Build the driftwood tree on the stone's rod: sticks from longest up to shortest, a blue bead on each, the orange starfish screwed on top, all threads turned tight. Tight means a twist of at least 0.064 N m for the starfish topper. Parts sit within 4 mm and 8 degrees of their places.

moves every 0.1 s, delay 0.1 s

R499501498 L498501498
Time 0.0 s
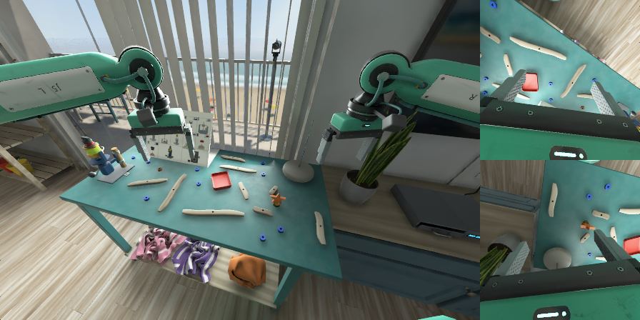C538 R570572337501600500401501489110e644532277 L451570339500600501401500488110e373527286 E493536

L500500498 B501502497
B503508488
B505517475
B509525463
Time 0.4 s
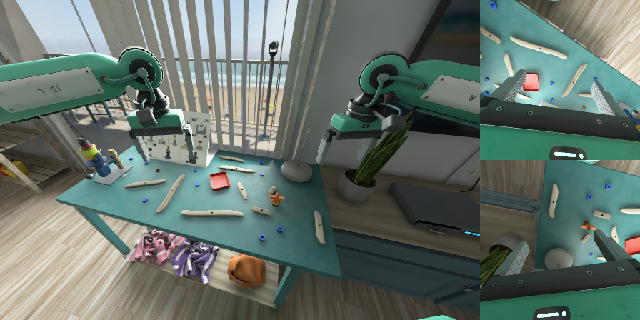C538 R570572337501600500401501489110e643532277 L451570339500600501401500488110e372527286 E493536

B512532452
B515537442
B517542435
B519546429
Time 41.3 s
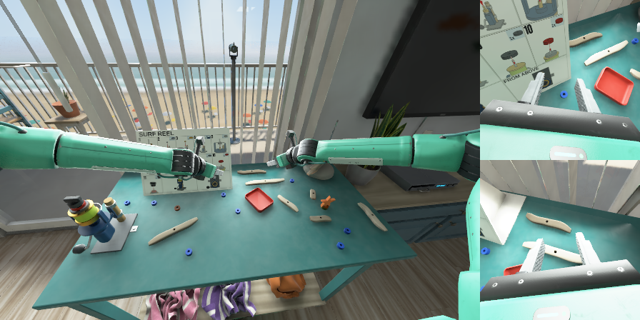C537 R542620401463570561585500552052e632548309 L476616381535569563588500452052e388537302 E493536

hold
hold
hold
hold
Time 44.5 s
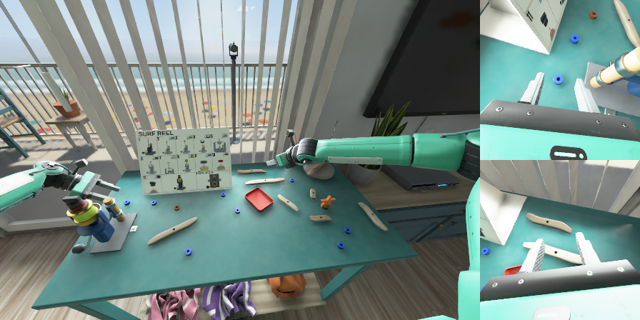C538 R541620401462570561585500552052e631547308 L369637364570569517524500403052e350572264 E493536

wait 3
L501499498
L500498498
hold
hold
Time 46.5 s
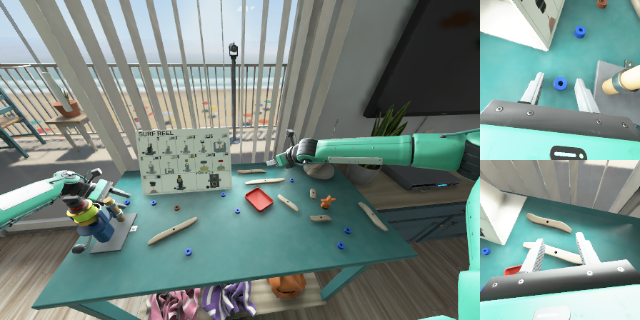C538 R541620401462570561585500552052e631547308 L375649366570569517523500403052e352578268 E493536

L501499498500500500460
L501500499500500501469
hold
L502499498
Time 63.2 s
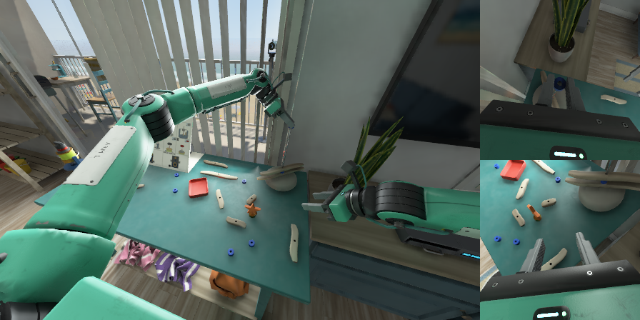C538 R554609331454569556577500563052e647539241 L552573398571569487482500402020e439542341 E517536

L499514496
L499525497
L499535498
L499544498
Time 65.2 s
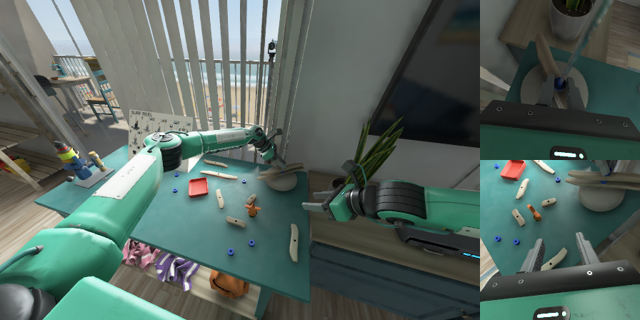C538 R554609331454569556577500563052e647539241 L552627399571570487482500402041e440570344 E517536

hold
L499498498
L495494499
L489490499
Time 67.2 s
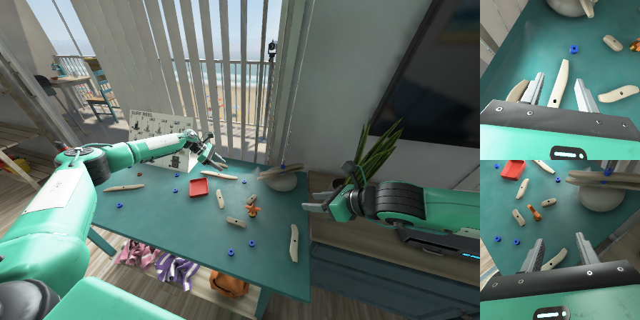C538 R555609331454569556577500563052e648539241 L475635408572569493489500401052e389574330 E517536

L470507501
L482505500
L492502499
hold
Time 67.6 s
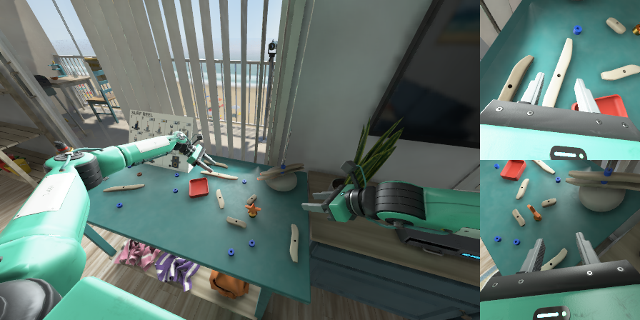C538 R555609331454569556577500563052e648539241 L464638410572569493490500400052e384576327 E517536

hold
hold
L505504498
L510510498
L516520497
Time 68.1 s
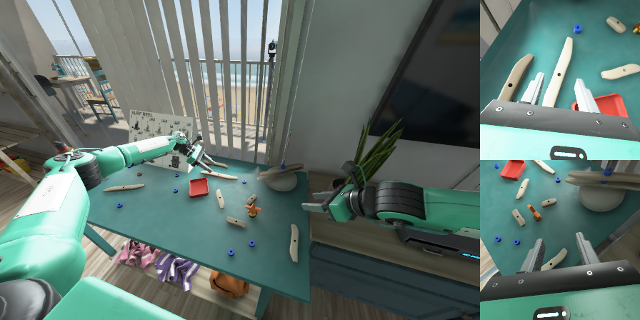C538 R555609331454569556577500563052e648539241 L464638410572570493490500400052e384576327 E517536

L518526496e536518518
L513524497
L505516498
L500508497
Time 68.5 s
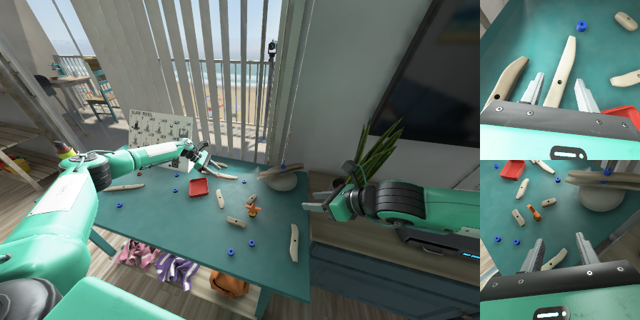C538 R555609331454569556577500563052e647539241 L471648409571570493490500400052e389580330 E517536

L499503498
hold
L500500498500500500460
L500500498500499500460
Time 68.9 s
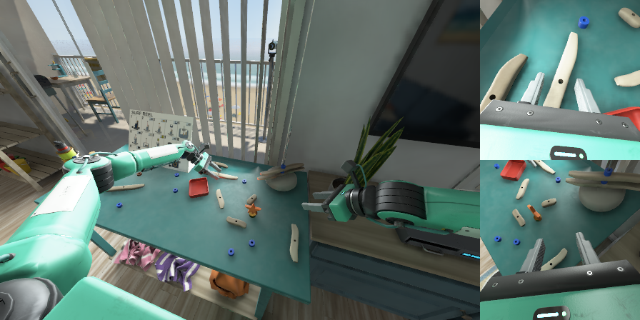C538 R555609331454569556577500563052e648539241 L471650409571570493490500400052e389581330 E517536

L499500498500499500461
hold
hold
hold
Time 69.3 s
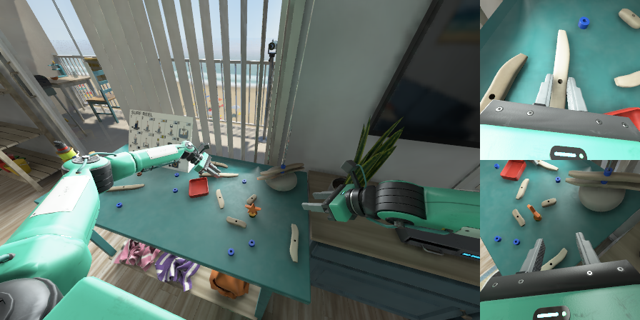C538 R555609331454569556577500563052e648539241 L471649409572569494491500400024e389581329 E517536

hold
L500500499
hold
hold
L500500499
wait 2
R493505495500498500500 L500493498
R487508493500496500500 L500484498
R477513490500493500500 L503471498
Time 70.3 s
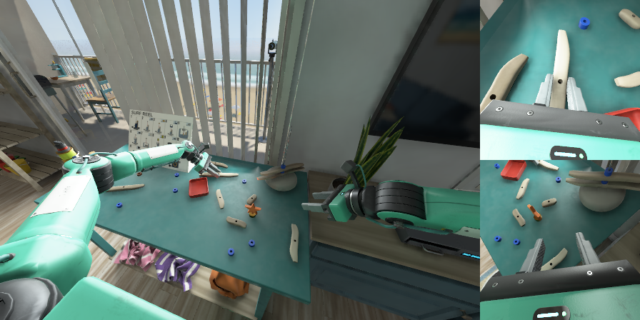C538 R554609331454569555577500564052e647539241 L471649409572569494491500400024e389580330 E517536

R467517487500490500500 L508460497500501500500
R459521484499487500500e479503542 L514453496
R455524481499485500500e475502545 L518450495500501501500
R453526480500484500500e471505547 L521448494500502501500
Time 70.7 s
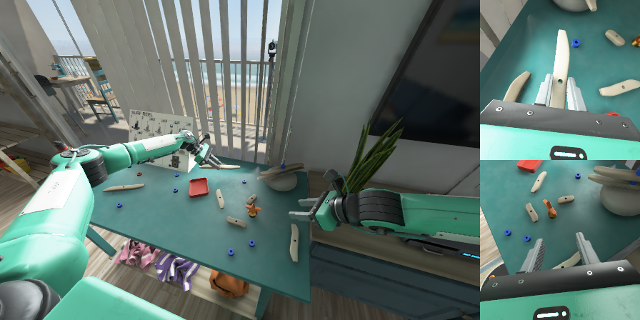C538 R541615327447569548567500574052e644542251 L474633409572569493490500400024e387573329 E517536

R453526479500484500500 L522448493
R453525479499484500500 L523450494500501500500
R452525478499484500500 L524450494500501500500e533482518
R454525479499484500500e457496545 L525451493e535481517
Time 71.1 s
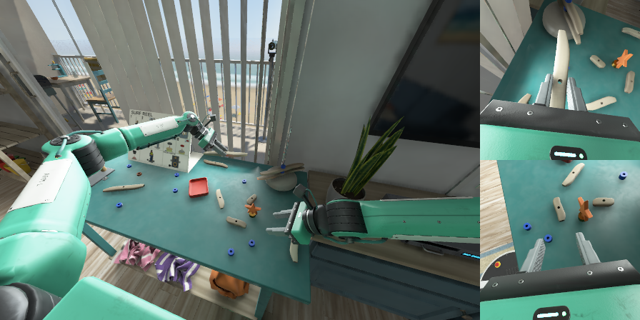C538 R519626319436570532545500589052e632550271 L485608406571570492488500401024e390561331 E517536

R455526478499484500500e452491543 L526451492500501500500e535483518
R459524478500486500500e451488539 L528452492500502500500e539486517
R463520479500487500500e452484534 L530453492e541485518
R474515483499490500500e459481526 L533455491500501500500e544485517
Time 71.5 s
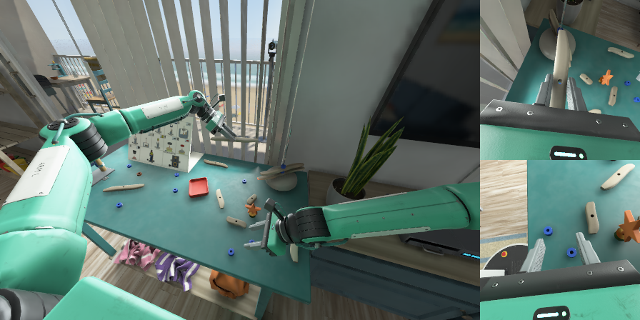C538 R502636313431570518525500597052e618553285 L497587403571570490486500401024e397550333 E517536

R484510487499494500500e468479518 L536459491501501500500
R491506490e474477513 L542466489501501500500
R495504490e479476510 L548473488500501500500
Re479475509 L551483488500501500500
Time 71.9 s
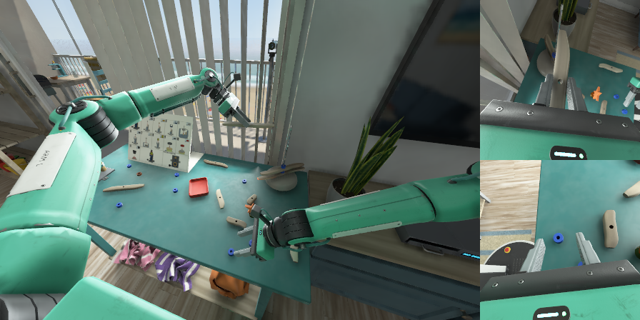C538 R497638311430570513518500598052e614554287 L511571400571570489485500401024e405544336 E517536

L553490487
L549497488501501499500
L545500489
R496503492 L532503492500501500500
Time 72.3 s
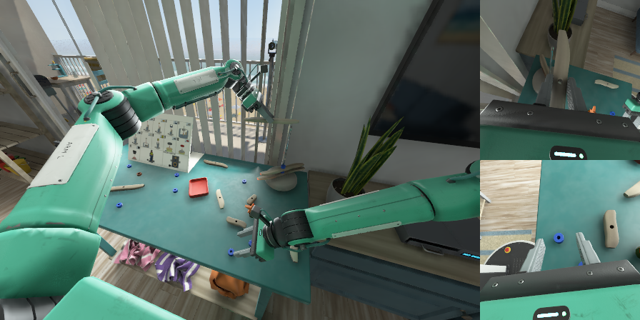C538 R496639311430570513518500598052e614553288 L533566396571570488483500402024e420540339 E517536

L520502494
L508501497
hold
L499500498
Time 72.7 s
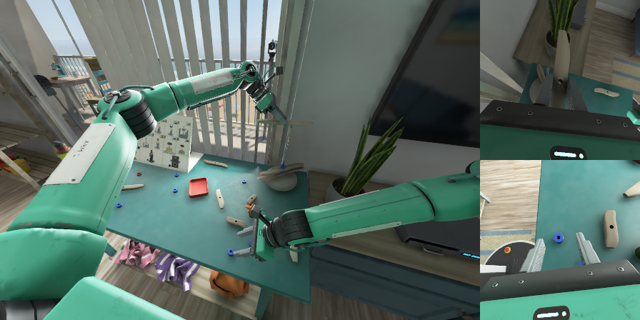C538 R496638311430570513518500598052e614553288 L543567394571570487482500402024e428540340 E517536

hold
L502500499
L510501503
L519502507
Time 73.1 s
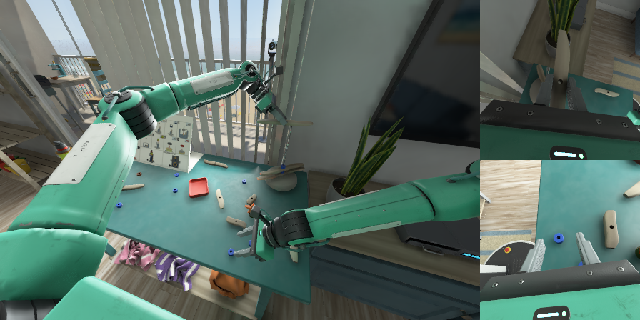C538 R496638311430570513518500598052e614553288 L544567394571569487482500402024e431540341 E517536

L520503507
L516504504
L509504501
L503503499
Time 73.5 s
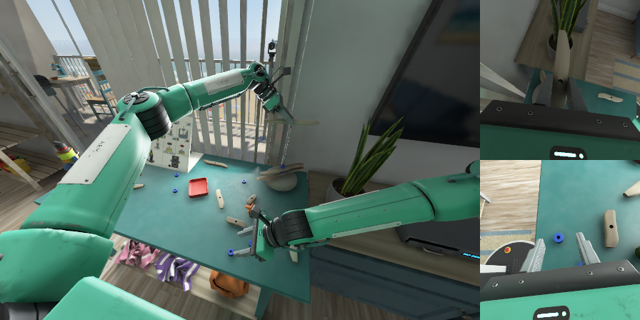C538 R496638311430570513518500598052e613553288 L551569397571570487482500402024e439541341 E517536

L501503497
L501504496
L501504495
L501504495
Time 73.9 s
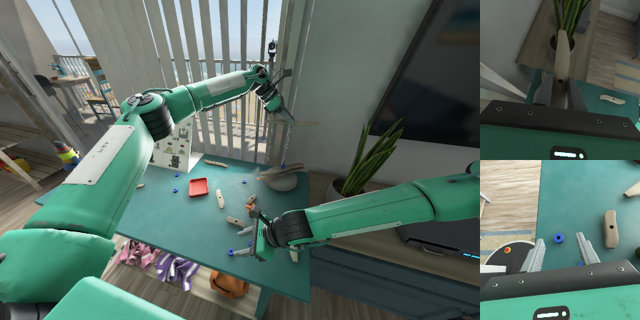C538 R496638311430570513518500598052e614553288 L552570399571569487482500402024e440542341 E517536

L500504495
L500505494
L500505494
L501505495
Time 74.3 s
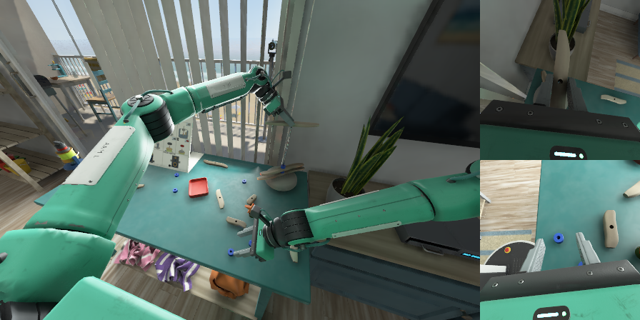C538 R496638311430570513518500598052e614553288 L552572398571569487482500402024e439543341 E517536

hold
hold
hold
hold
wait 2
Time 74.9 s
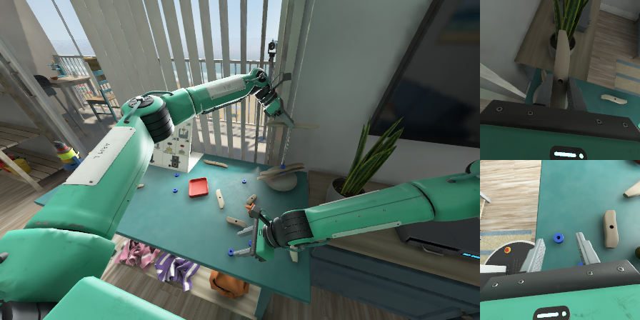C538 R496638311430570513518500598052e614553288 L552573398571569487482500402024e439543341 E517536

hold
R492508492 L500505495
R487514492 L500512495
R482523492 L500523497
R481529493 L500533498e526525504
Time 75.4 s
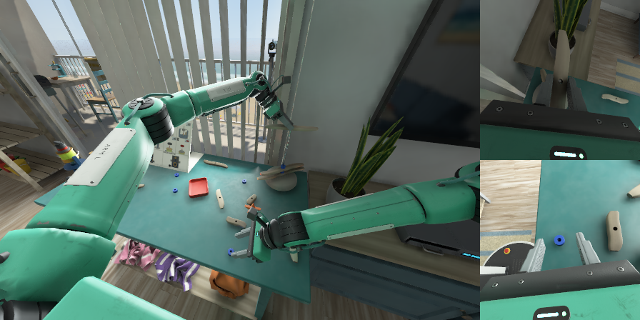C538 R493643311430570513518500598052e612561290 L552578398571569487482500402024e438546342 E517536

R486526493 L500542498
R494519494 L500546498
R498511494 L499547498
R498505494500500500460 L499548498
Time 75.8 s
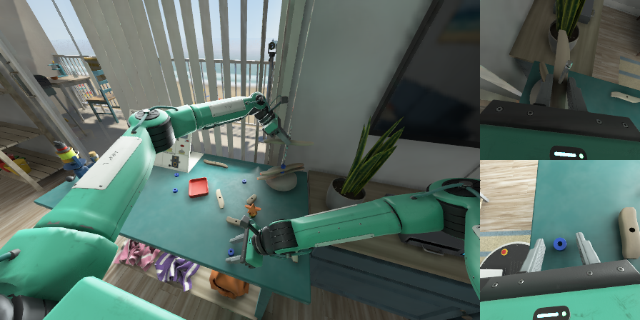C538 R489651311429570512518500598052e610570291 L552595398571569487482500402024e438552343 E517536

R498503494500500500460 L499549498
R498502494500499500460 L499545499
R498502495500499500471 L499539498
L500531498
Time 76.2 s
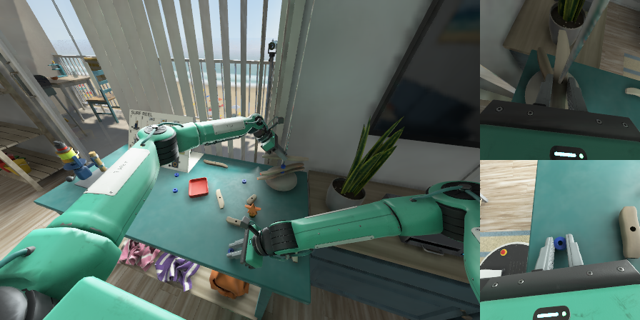C538 R489651311429569513518500598020e610571290 L552617398571569487482500402024e438566344 E517536

L500520498
L499512498
hold
hold
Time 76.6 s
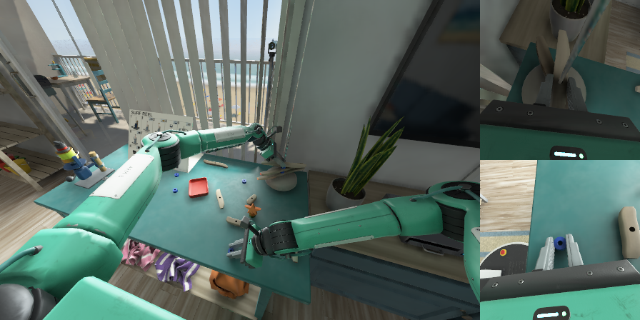C538 R489651311429569513518500598020e610571290 L552623399571569487482500402024e439569344 E517536

hold
R498496494 L501500497500500500528
R499487495499501500500e490466507 L500499497
R503475502499505500500 L495496498
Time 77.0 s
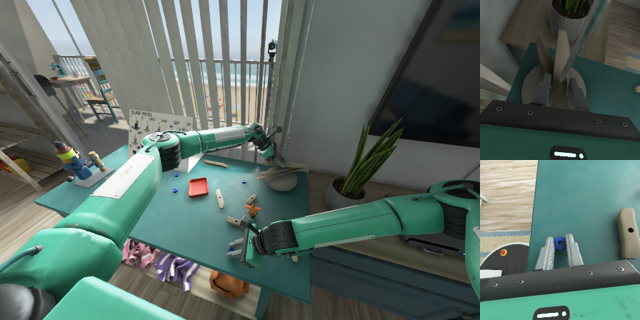C538 R490649311429569513518500598020e610571290 L552624398571569487482500402041e439570344 E517536

R508467510499509499500 L489490500
R514465520500513499500 L480482502501498501500e506498500
R519466528500517500500 L471476504501495501500e495492500
R522468532500519500500 L467479506501489500500e485494499
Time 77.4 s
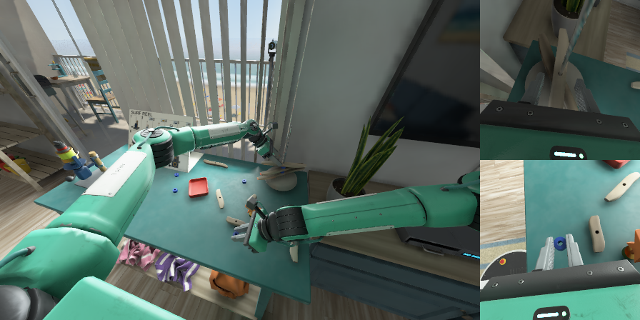C538 R497632322434570527538500592020e617560286 L544616400571570490486500401052e430564343 E517536

R523470533500519500500 L467486507500484500500e484494498
R524471534500519500500 L467493506500482500500
R525471534500519500500e504483494 L468496504500481501500
R525471533500519500500e501484496 L468499502500481501500
